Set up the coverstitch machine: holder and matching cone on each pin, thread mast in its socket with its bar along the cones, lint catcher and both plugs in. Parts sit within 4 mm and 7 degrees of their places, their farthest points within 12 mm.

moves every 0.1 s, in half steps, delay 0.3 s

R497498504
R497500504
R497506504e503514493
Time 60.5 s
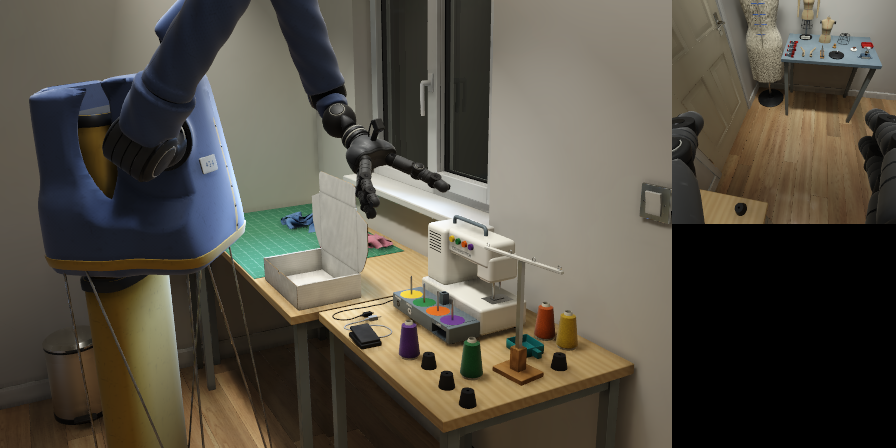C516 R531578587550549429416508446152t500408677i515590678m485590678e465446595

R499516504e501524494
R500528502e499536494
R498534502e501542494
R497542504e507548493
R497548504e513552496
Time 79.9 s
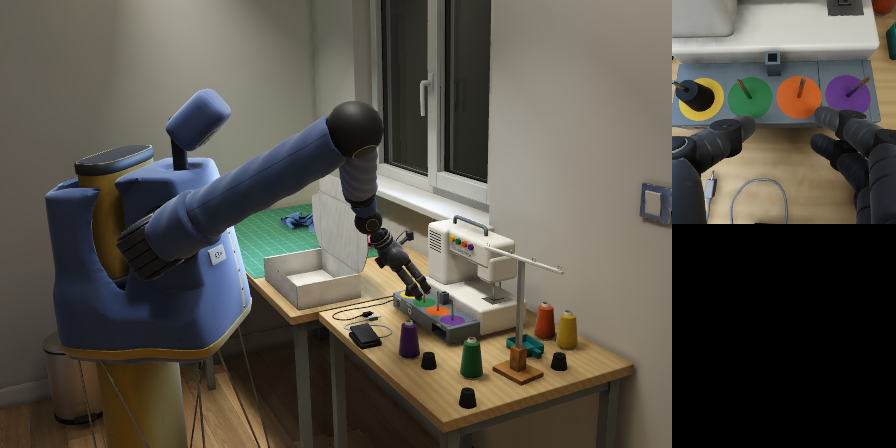C516 R549678709552583520532504405055t500460676i515538678m485539678e503546601

R510510398497516495500e480506435
R512508398497516495500e478508435
R511510400497518495500e478510437
R511510400497518495500e477514439
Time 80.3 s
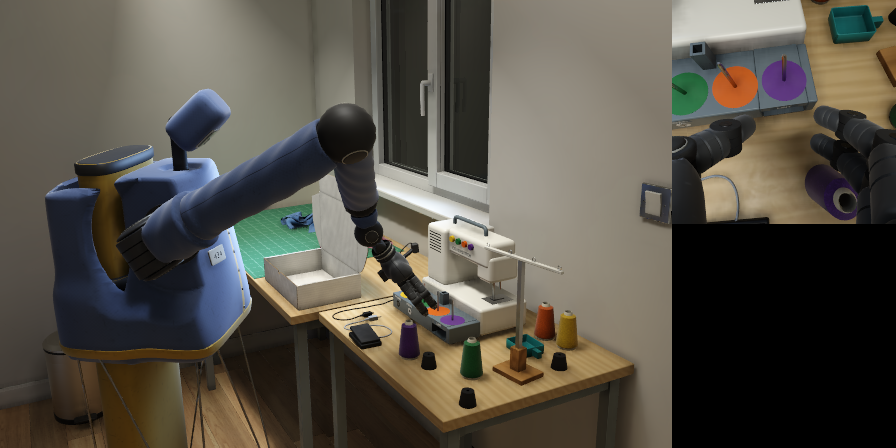C516 R552680686557581513520502402055t500460676i515538678m485539678e499546586

R511510400497518493500e477514439
R512512398497518493500e476516436
R510514398497518495500e474518436
R511514400499518496500e472520435
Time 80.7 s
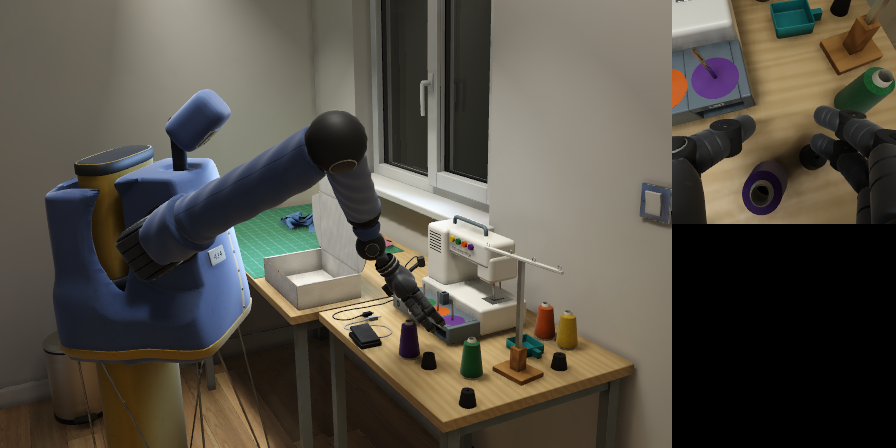C516 R555683664561579505507501400055t500460676i515538678m485539678e493548573

R511514402499516496500e472544423
R511516400497516495500e471564411
R511518400497518495500e468564412
R511516400499518494500e464576413
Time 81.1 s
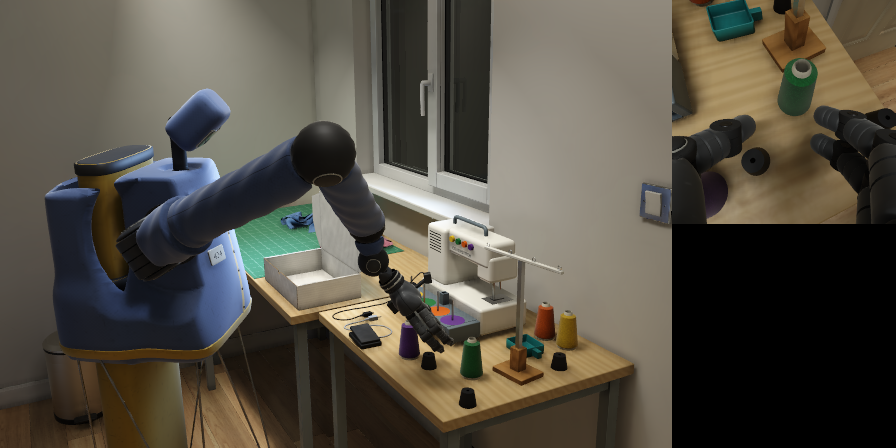C516 R558686642564577497495500400055t500460676i515538678m485539678e487554558

R510516406497516493500e462566421
R509516414497516495500
R506510438499512496500
R503506462499508496500
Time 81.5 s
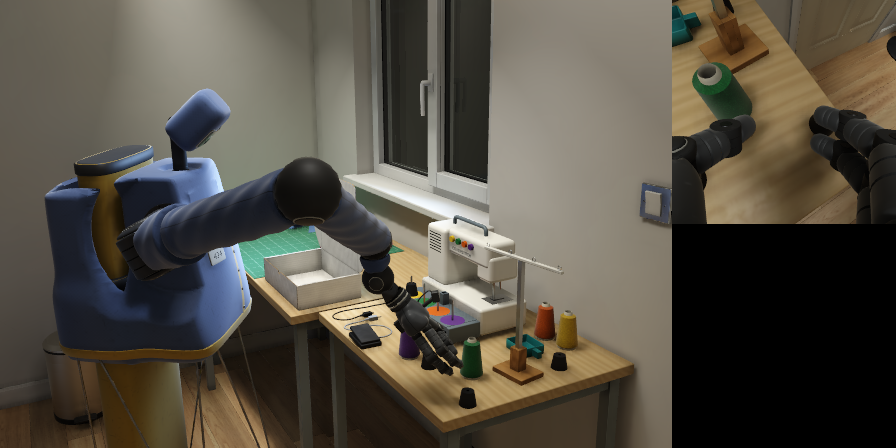C516 R561690620565575489483500401055t500460676i515538678m485539678e479568540

R501500484
R500498498
hold
hold
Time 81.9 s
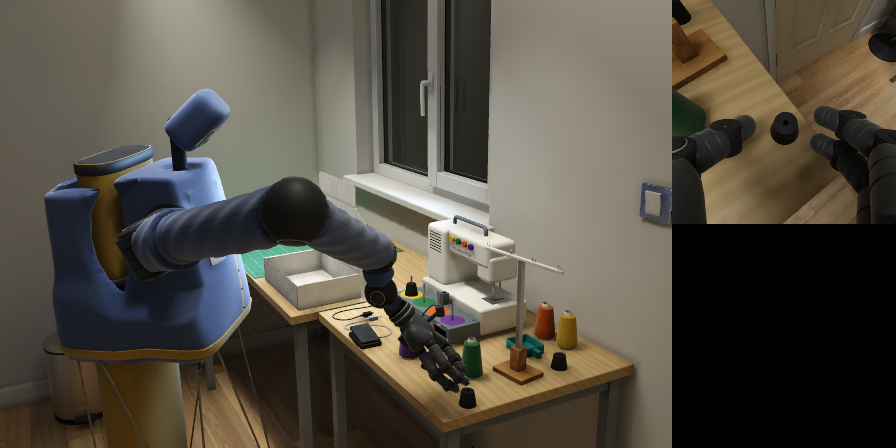C516 R562692610566573484477500403055t500460676i515539678m485539678e476571535

R502506502t500504500i500495500m500496500
R506518501t500505500i500494500m500495500
R510528500500498500500e501548482
R512532500t500505500i500494500m500495500e499568473
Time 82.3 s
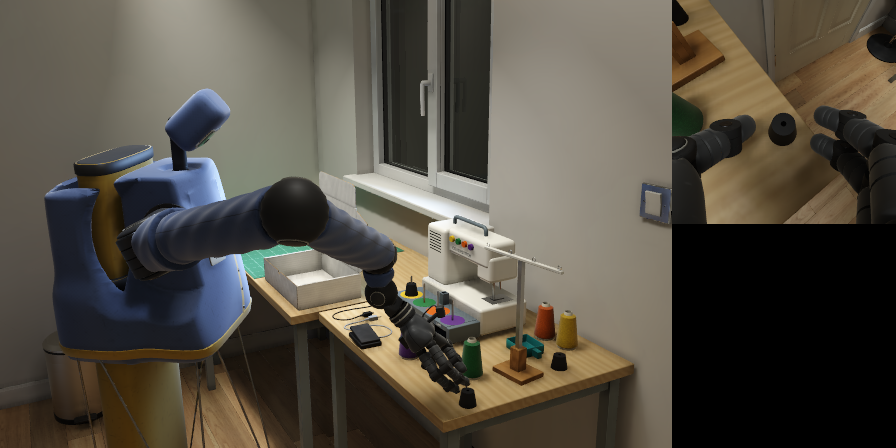C516 R562693610566573484477500403054t500461676i515538678m485538678e476571535

R511530498t500505500i500494500m500495500e498560477
R509526498t500505500i500494500m500495500
R508520500t500505500i500494500m500495500
R508516502t500505500i500494500m500495500
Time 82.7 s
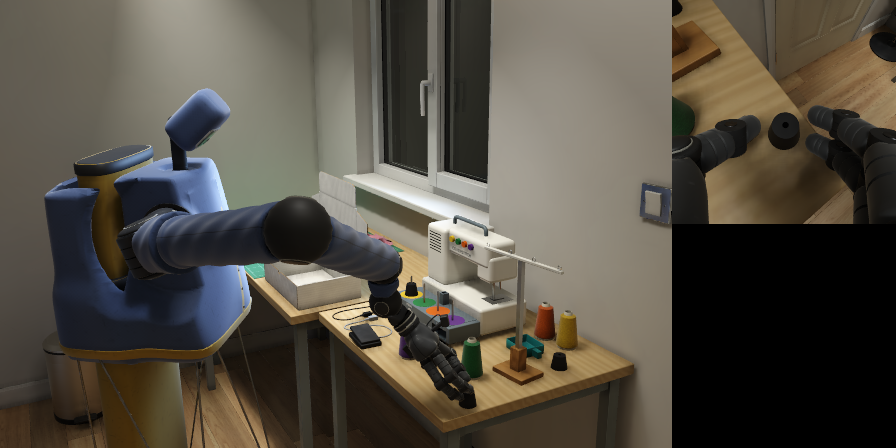C516 R565700609566574484477500403041t500467676i515530678m485532678e477581532

R504508503t500505500i500494500m500495500
Rt500505500i500494500m500495500
Rt500499500i500494500m500501500
Rt500499500i500498500m500501500
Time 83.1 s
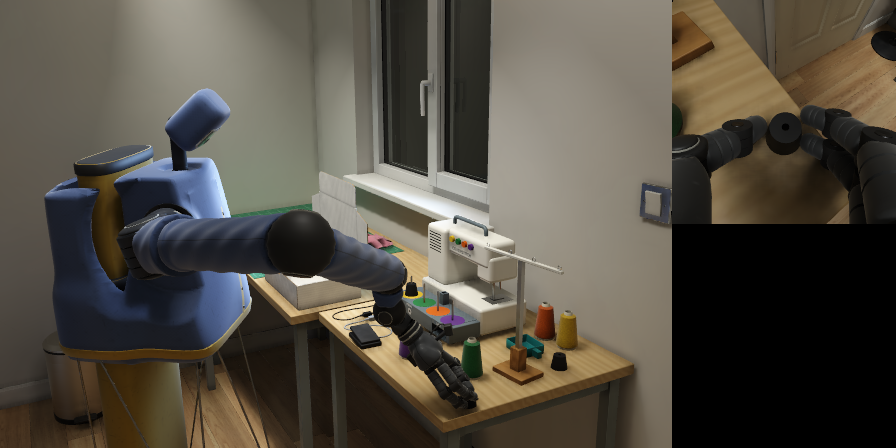C516 R567704609566573485477500403029t500473676i515523678m485527678e478585532

Rt500504499i500497499m500497499
Rt500509498i500496498m500494499
Rt500507498i500497498m500495499
Rt500507498i500496498
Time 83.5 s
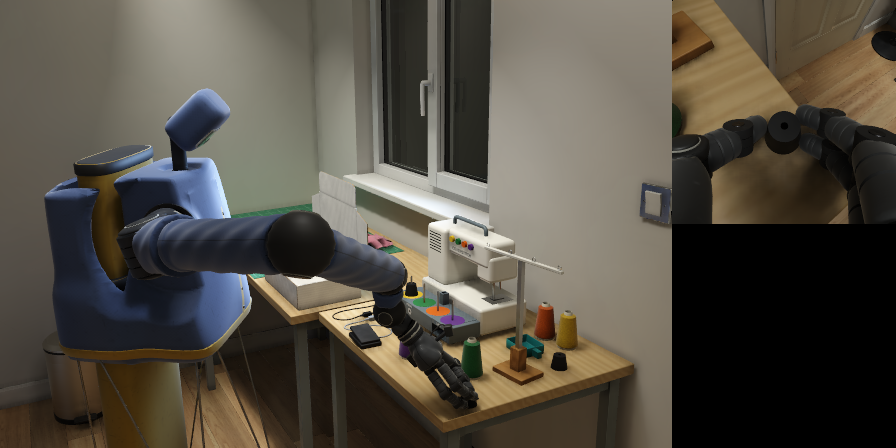C516 R567704609566573485478500403027t500474677i515521679m485526678e478585532

Ri500495498m500495499
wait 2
R500484502
R499466504500498500500
R498440512500494500500
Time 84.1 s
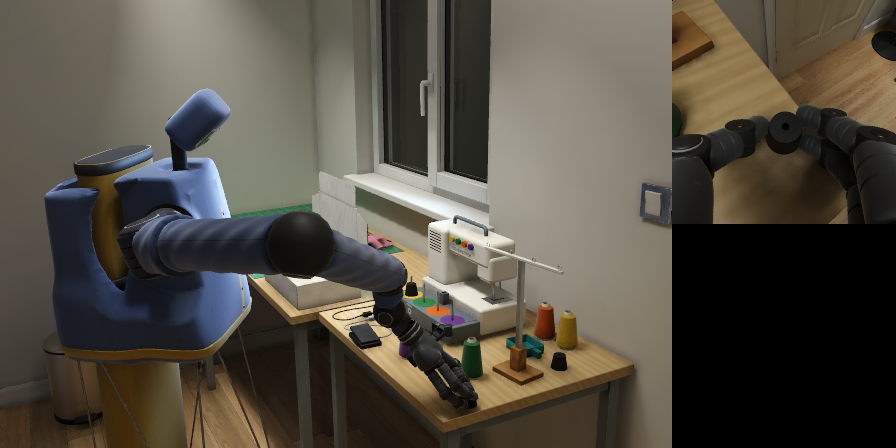C516 R567704609566573485478500403026t500474677i515521678m485526678e478585532

R495424524500490500500e475462491
R494422550500486500500e490454508
R493434576500484500500e510458524
R492446592500484502500e523464537
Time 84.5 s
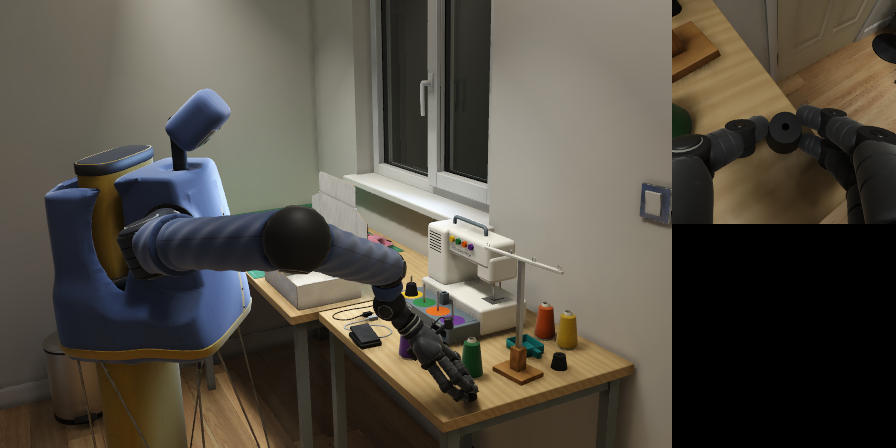C516 R567695610567573487481500402026t500474677i515521678m485526678e474579530

R492450594500484502500e526466542
R489454596500482500500
R489456598500482498500
R489462600500484500500
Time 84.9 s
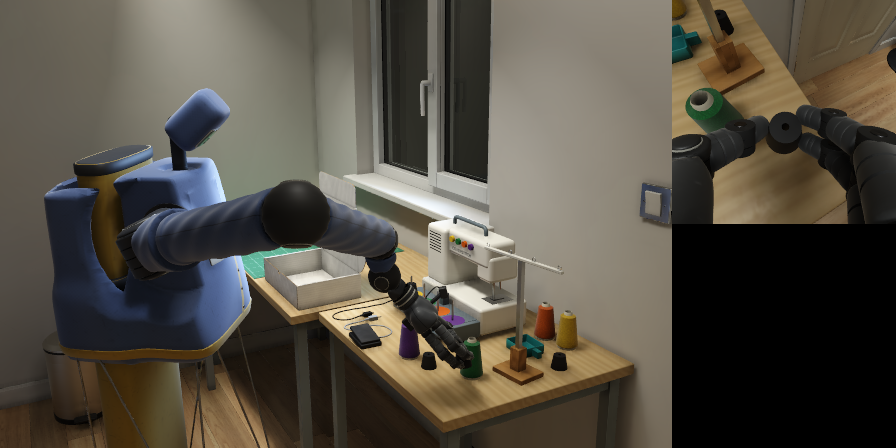C516 R565682626567574494492500400026t500474677i515521678m485526678e479569539

R490466602500484500500e534474556
R490472604500484500500e534478556
R490476604500484500500e534486554
R490482604500482500500e536492556
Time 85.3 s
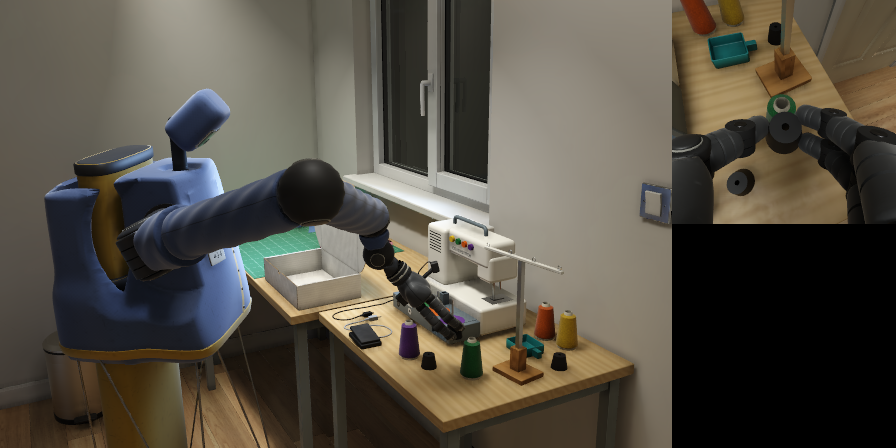C516 R563675644568573502503500400026t500474677i515521678m485526678e484564547

R490486604500482500500e536494558
R489490606502484500500e536500558
R489494606502484500500e536504558
R489496606500482500500e535506560
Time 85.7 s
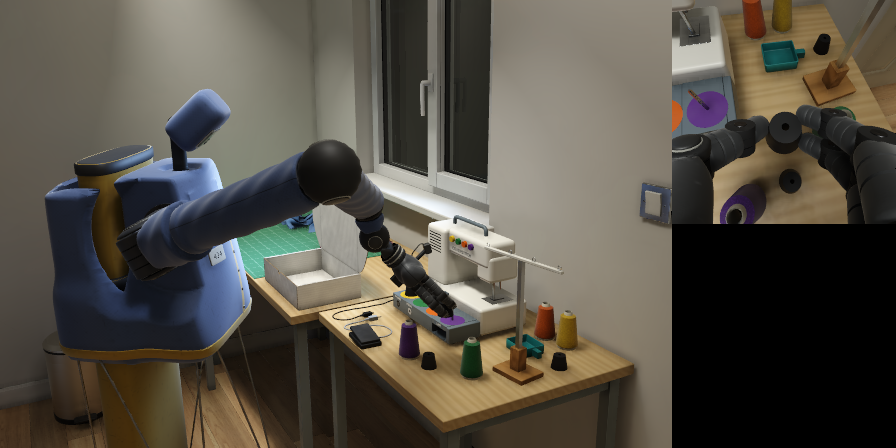C516 R561670669567574510516499401026t500474677i515521678m485526678e494558565

R491496606500482500500e535510560
R491500606500484498500e535514562
R491500606502484498500e531514559
R494504605502482500500e529518561
